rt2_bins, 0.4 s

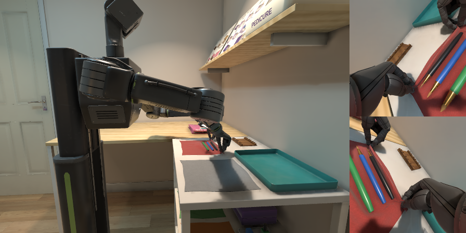R 525 151 20, -1 0 -100, 92 40 -1, 0, tips 14 36 105, 20 47 105, 5 42 107, -8 33 50, -18 33 45. L 527 359 19, -1 0 -100, -97 25 1, 0, tips 13 -34 105, 20 -42 105, 5 -41 106, -8 -35 48, -18 -34 44. Base. Camera 249 -677 328, 4 99 -15, 100 -4 -2

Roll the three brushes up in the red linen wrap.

0 104 128 145 128 128 128 255 128 128 128 128 128 128 128 128 128 127 129 128 128 129 127 104 129 145 128 128 128 255 128 128 128 128 128 128 128 128 128 127 127 127 128 128 128 128 128 128
